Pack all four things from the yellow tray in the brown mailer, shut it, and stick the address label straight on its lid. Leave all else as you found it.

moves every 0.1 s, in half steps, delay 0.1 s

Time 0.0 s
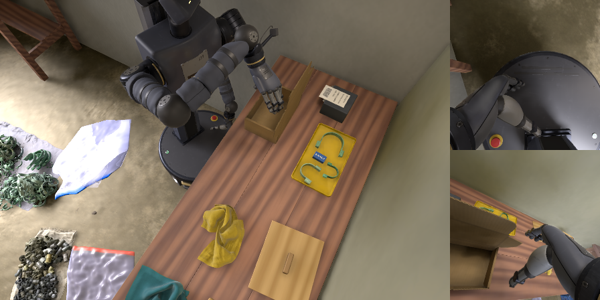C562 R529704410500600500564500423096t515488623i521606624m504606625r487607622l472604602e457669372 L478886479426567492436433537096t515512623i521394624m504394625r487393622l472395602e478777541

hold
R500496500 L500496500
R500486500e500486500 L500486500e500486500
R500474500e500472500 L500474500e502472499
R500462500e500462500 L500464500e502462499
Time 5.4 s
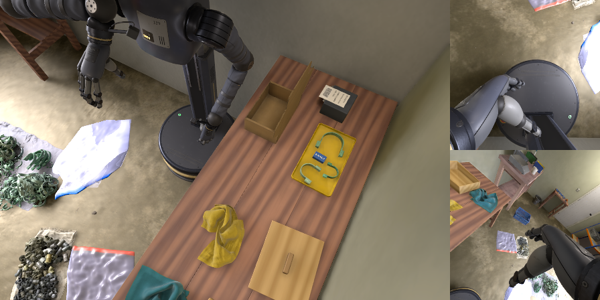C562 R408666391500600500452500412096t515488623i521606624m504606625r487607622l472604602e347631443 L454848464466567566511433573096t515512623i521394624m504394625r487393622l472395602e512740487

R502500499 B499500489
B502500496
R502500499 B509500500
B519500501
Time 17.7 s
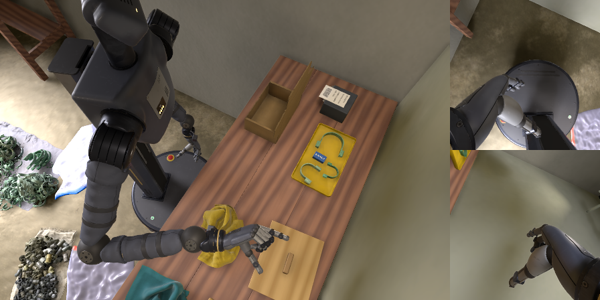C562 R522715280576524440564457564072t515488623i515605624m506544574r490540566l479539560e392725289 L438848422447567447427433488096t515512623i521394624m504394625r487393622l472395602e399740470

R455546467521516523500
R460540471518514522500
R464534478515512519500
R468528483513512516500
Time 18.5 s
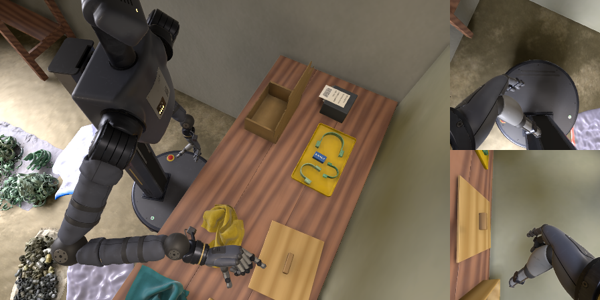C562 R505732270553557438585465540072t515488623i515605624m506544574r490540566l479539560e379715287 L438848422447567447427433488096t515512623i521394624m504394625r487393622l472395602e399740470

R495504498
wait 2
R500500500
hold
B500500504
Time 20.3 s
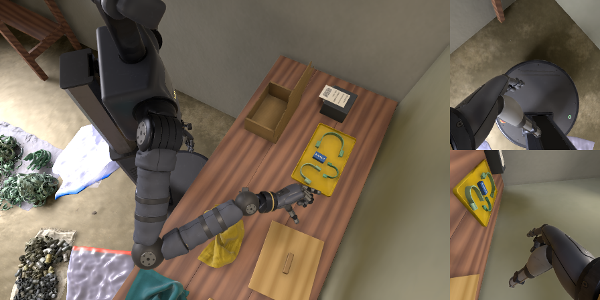C562 R560734325573560468560466572072t515488623i515605624m506544574r490540566l479539560e437714284 L433848433477566429440433457096t515512623i521394624m504394625r487393622l472395602e377740459

B506501565
B505500558
B504500550
B504500541
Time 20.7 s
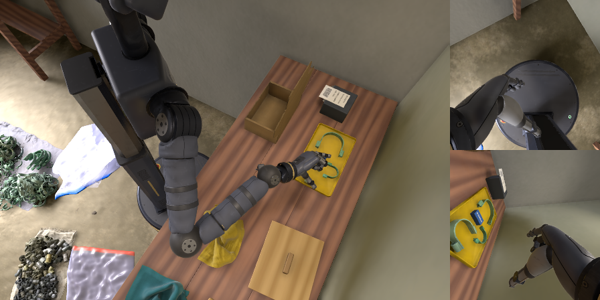C562 R575734355578560482545466583072t515488623i515605624m506544574r490540566l479539560e463714292 L429848436491566426450433446096t515512623i521394624m504394625r487393622l472395602e369740450

R498498496 L500500500 B503500530
B501500518
B500500507
R498500496
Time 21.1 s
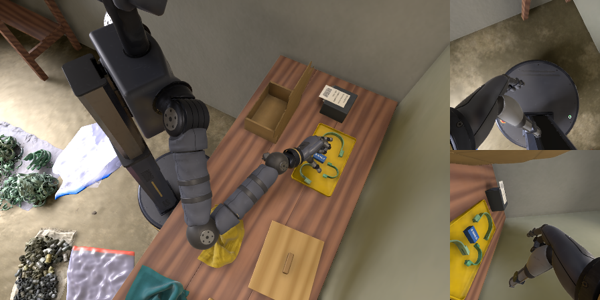C562 R579733368579560489538466586072t515488623i515605624m506544574r490540566l479539560e475714297 L427848437497566425454433442096t515512623i521394624m504394625r487393622l472395602e366740446

hold
hold
hold
hold
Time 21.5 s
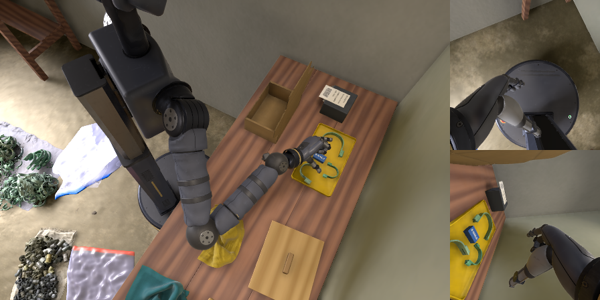C562 R579733368579560489538466586072t515488623i515605624m506544574r490540566l479539560e475714297 L427848437497567425454433442096t515512623i521394624m504394625r487393622l472395602e366740446

hold
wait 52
R504504503500502500500t500502501i500494502 L513480511501504497500e488498524
R509510504500504500500t500510502i500484502 L527456522499510494500e477496555
R514514506498506501500t500512501i500484501 L539436531498514492500e476494567
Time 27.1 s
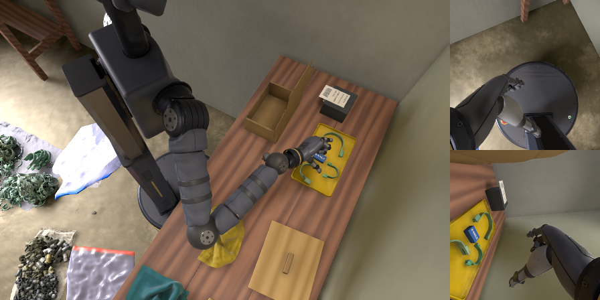C562 R580734368579560488539466585069t515489623i515603625m506544574r490540566l479539560e475714297 L429845439496567426452434443096t515512623i521394624m504394625r487393622l472395602e365740448

R519518506498508501500t500513501i500488500 L549424537499516489500e483494561
R525522505499510503500t500509500i500491499 L552418538498518488500e490496553
R531526504497510504500i500488500 L552416538498518488500
R534526505498510505500t500503498i500488500 L553414540499518485500
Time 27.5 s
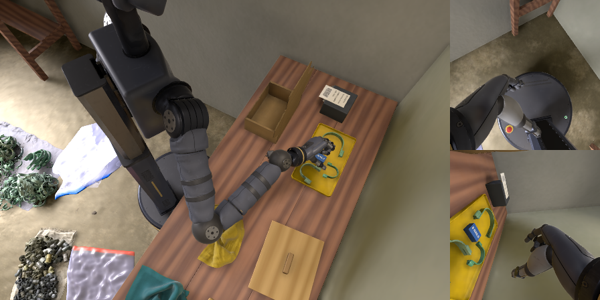C562 R584739369577561482545468583045t515504626i515585625m506544574r490540566l479539560e478720302 L439828447492567426440438450096t515512623i521394624m504394625r487393622l472395602e361738461

R533526507498512505500t500508499i500488500 L552414543498516483500
R532526510497512506500t500511500i500488500 L552416543498516483500
R532526510497512508500t500511500i500490500 L551416541497514481500
R530524509498512510500t500511500i500495500 L551416541497514481500
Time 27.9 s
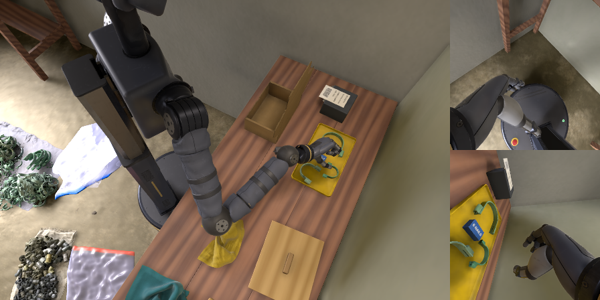C562 R592745370572564474554472579029t515512624i515570625m506544574r490540566l479539560e485726309 L451809456491567427426446459096t515512623i521394624m504394625r487393622l472395602e361738472

R526524511497512511500t500510500i500497500 L551416541499514480500
R523522513497510511500t500510500 L549416542498512479500
R522520516498510510500t500502499i500495499 L548416540497512477500
R516520517497512508500t501515496i502482494m500500498r500500498l500500498 L548416540499512476500
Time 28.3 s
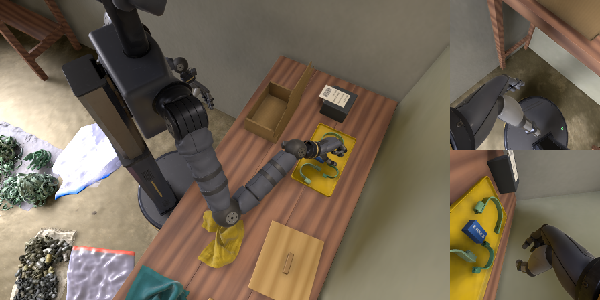C562 R597750372564569467563478575016t515524624i515566626m506544574r490540566l479539560e492730316 L462790465494568427415458468096t515512623i521394624m504394625r487393622l472395602e364737484

R509520518496510509500t500504500i499500500m500499500r499500500l501500500 L548416540500510475500
R505518518497510511500t499502501i499505501m500500501l500500501 L546414539499510473500e520496534
R501516515497510511500t500496501i499507502m500500501r500500501l500500501 L541412539500510470500e519496531
R499518512498510510500t500499501i500504501 L535408536501510468500e513492529
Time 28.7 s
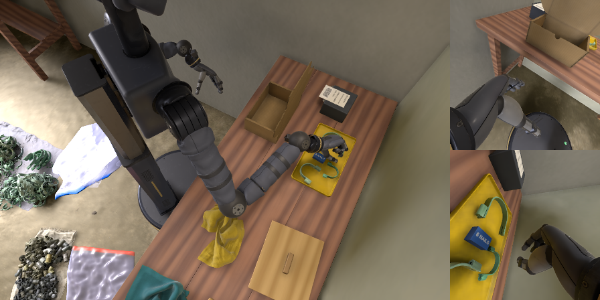C562 R599755376555573460570485569009t515529624i515563625m506543574r490540566l479539560e497733324 L473771474502568427406476476096t515512623i521394624m504394625r487393622l472395602e369736494

R502520504497508508500 L529404534500510466500e510490527
R504522498498504505500 L527406533502508465500e510492524
R506520494 L528412531503508467500e515498519
R506518494 L525428525504506473500
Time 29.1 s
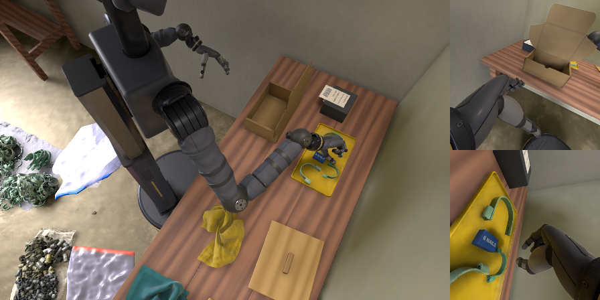C562 R599759376549575456574490566010t515528625i516564625m506544574r490540566l479539560e499735329 L480750481514568428402502482096t515512623i521394624m504394625r487393622l472395602e371734500

R504512495 L519450519501504481500
R503506496 L509476509499502489500
Ri499500500 L502494504
hold
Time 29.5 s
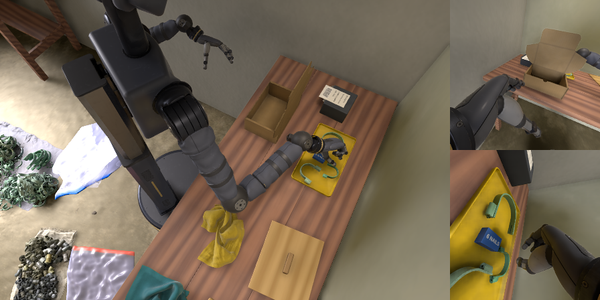C562 R600762375549575456574490566010t515529625i516564625m506544574r490540566l479539560e498736329 L484741485520566428402514485096t515512623i521394624m504394625r487393622l472395602e375734502

hold
R504518495500504500500
R508536489500508500500
R508540489500508500500
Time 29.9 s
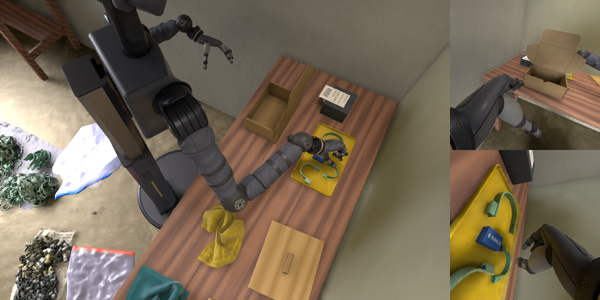C562 R601764374548575455576490565010t515529625i515564625m506544574r490540566l479539560e498736330 L484741485521566428402514485096t515512623i521394624m504394625r487393622l472395602e375734502

R505534493
R503532496500502500500
R501528497
R501516497
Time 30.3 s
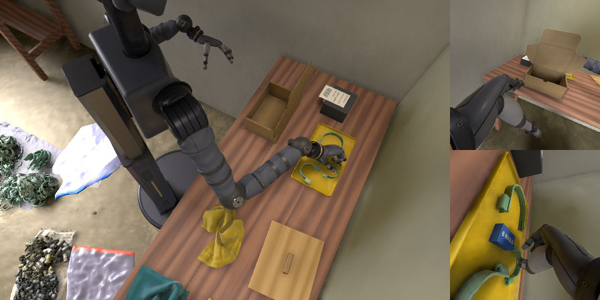C562 R602772373547575454578490562010t515529625i515564625m506544574r490540566l479539560e497738332 L484741485521566428402514485096t515512623i521394624m504394625r487393622l472395602e375734502

hold
hold
Rt500505500i501496500
Rt500506500i501495500
Rt500506500i501495500
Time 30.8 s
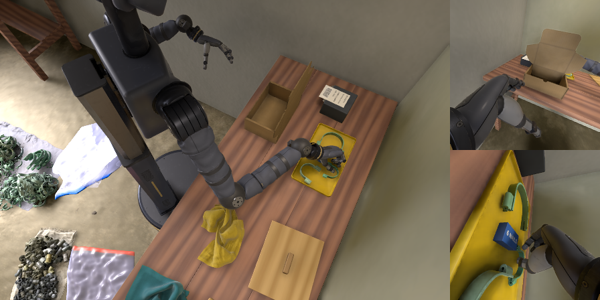C562 R602773373547575454578490562007t515531625i515563626m506544574r490540566l479539560e496739333 L484741485521566428402514485096t515512623i521394624m504394625r487393622l472395602e375734502

Rt500506500i500495500
Rt500505500i500495500
Rt500505500i500495500
Rt500505500i501494500
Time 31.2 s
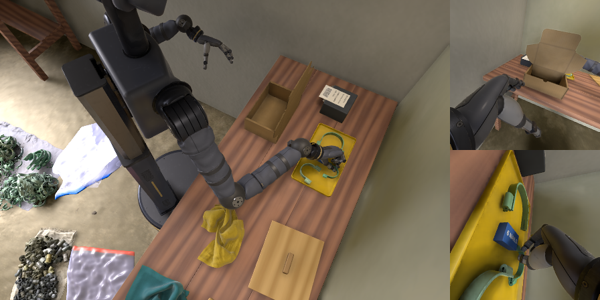C562 R602773373547575454578490562000t515537625i516557626m506544574r490540566l479539560e496739333 L484741485521566428402514485096t515512623i521394624m504394625r487393622l472395602e375734502

hold
Rt500506498i501494498m500500499r500500499l500500499
Rt501510496i501491496m500500497r500500497l500500498
Rt502513495i502489495l501500497
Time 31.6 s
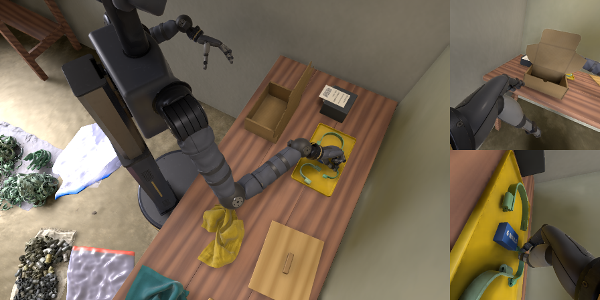C562 R602773373547575454578490562000t515540625i516553626m506544574r490540566l478539559e496739333 L484741485521566428402514485096t515512623i521394624m504394625r487393622l472395602e375734502

Rm500500497r500500497
Rt501512496i502488496m500500497r500500497l501501497
Rm500500497r500500497
Rm500500497r500500497l501501498
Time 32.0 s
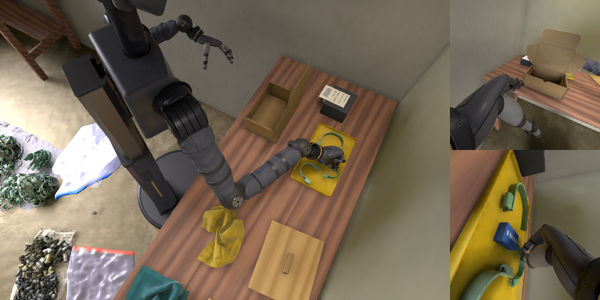C562 R602773373547575454578490562000t515541624i516554626m506544570r490540562l479540556e496739333 L484741485521566428402514485096t515512623i521394624m504394625r487393622l472395602e375734502

R500496500t502511497i502489496m500500497r500500497l500500498
R497476499t502510497i502490496m500500497l500500498
R494454497t502509497i502491497m500500497r500501497l500500498
R478440484t501508497i501492497m500500497l500501498
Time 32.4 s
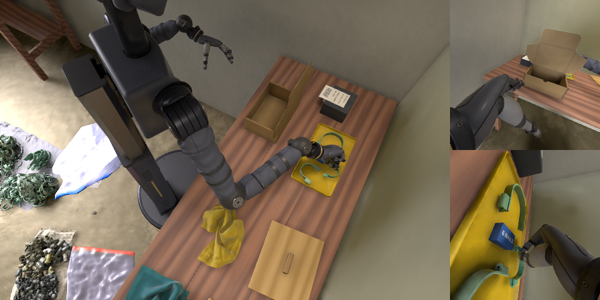C562 R602770373547575454578490562000t515541625i517553626m506544566r490540559l479540553e497738332 L484741485521566428402514485096t515512623i521394624m504394625r487393622l472395602e375734502

R462436475m500501498
R457446475r499501499
R464460478i501493497r499502500
R482480487t501508498i501493498
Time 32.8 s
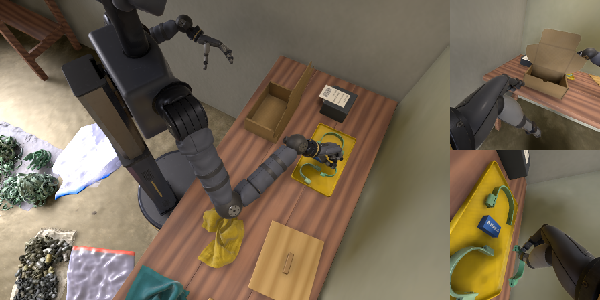C562 R594757368547575454577489562000t515540624i516553626m506545564r490541557l479541552e494735324 L484741485521566428402514485096t515512623i521394624m504394625r487393622l472395602e375734502

Rm500500501
Rl500500501
R500500500t501507497
R501496502r500499500
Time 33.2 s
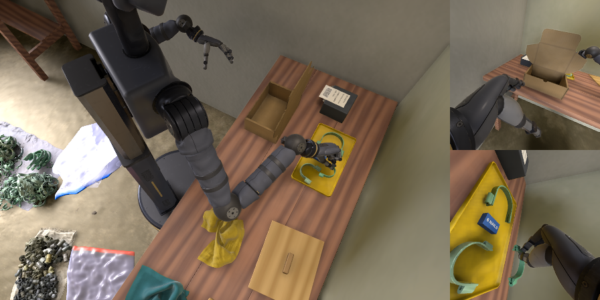C562 R593756367547575454578490562000t515541625i516554626m506545564r490543557l478541552e492734322 L484741485521566428402514485096t515512623i521394624m504394625r487393622l472395602e375734502

R513480507508496498500
R525460514516490496500
R538440521523484497500
R544424529528482497500
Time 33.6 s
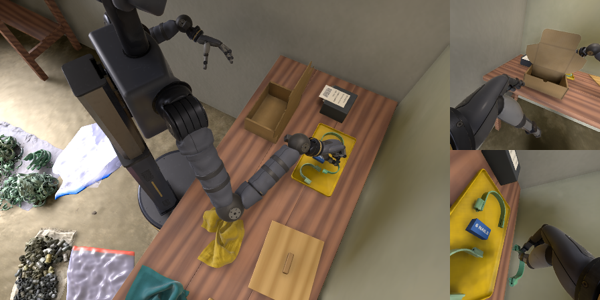C562 R597750369551578463574483565000t515540624i516554626m506545565r490542557l478541552e495732321 L484741485521566428402514485096t515512623i521394624m504394625r487393622l472395602e375734502

R542414537528480494500
R536410542527480495500
R529410546525482496500
R520410551524482494500
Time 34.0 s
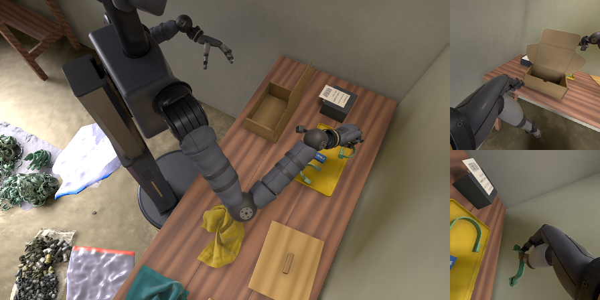C562 R606731379557581487563467570000t515540624i516554626m506545565r490542557l478541552e505725319 L484741485521566428402514485096t515512623i521394624m504394625r487393622l472395602e375734502

R510412553521482493500
R503414557520484494500
R494416562519486492500
R486418564517486493500
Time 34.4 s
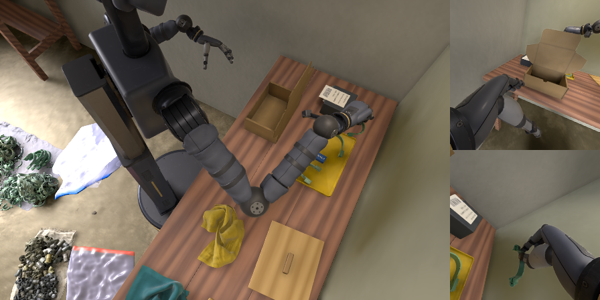C562 R608711392561579507552453571000t515540624i516554626m506545565r490542557l478541552e514719321 L484741485521566428402514485096t515512623i521394624m504394625r487393622l472395602e375734502

R478422566513486495500t502507498
R472426567512488496500
R462432570511488494500
R456434571509488495500
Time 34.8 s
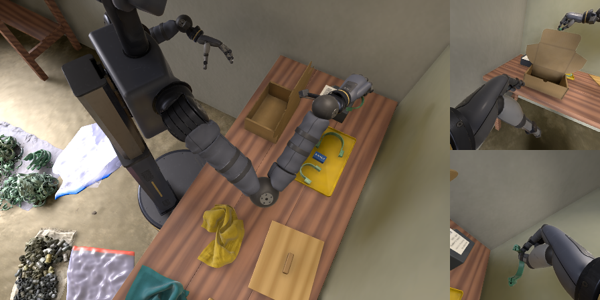C562 R603694407563575521543444570000t515540624i516553626m506545565r490542557l478541552e521717328 L484741485521566428402514485096t515512623i521394624m504394625r487393622l472395602e375734502

R451440571507490496500
R445446572504492495500
R439454573503492496500
R432462572501492497500
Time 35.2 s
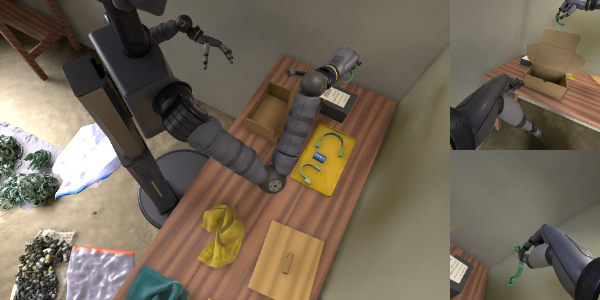C562 R591681424563572529536440571000t516540624i516553626m506545565r490542557l478541552e528716338 L484741485521566428402514485096t515512623i521394624m504394625r487393622l472395602e375734502

R426474571499492498500
R421484569497492499500
R416500564495494498500
R416518560493496499500
